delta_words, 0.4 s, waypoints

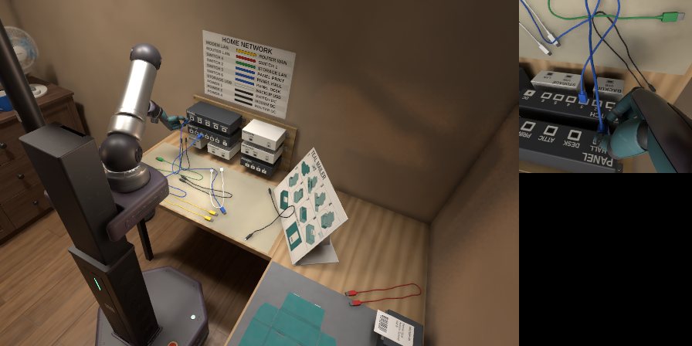R -301 781 1290, 88 7 48, -10 99 6, 0, tips 16 36 125, 16 57 126, 7 45 63, -10 43 56, -22 41 51. Base. Camera 997, 6 64 76, 100 -9 0

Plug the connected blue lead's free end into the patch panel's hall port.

R near 2t502528487i505472486m500500500r500500500l500500500 B500499500
